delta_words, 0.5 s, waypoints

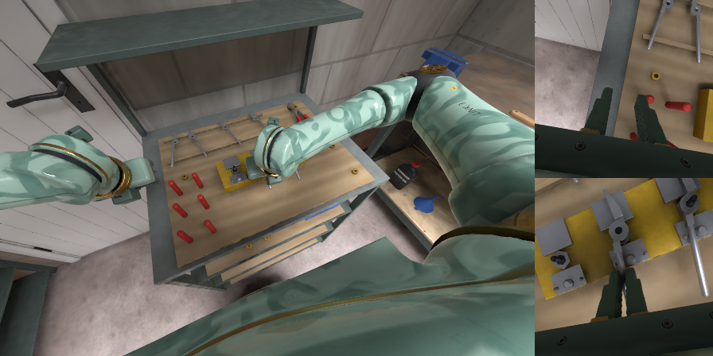R -4 413 296, -13 89 43, 97 1 25, 7. L -295 362 227, -20 87 46, 91 0 41, 30. Base. Camera 483, 0 83 56, 100 0 0

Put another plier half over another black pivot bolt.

R down 12 away 1 tipaway 0 close 7 L right 0
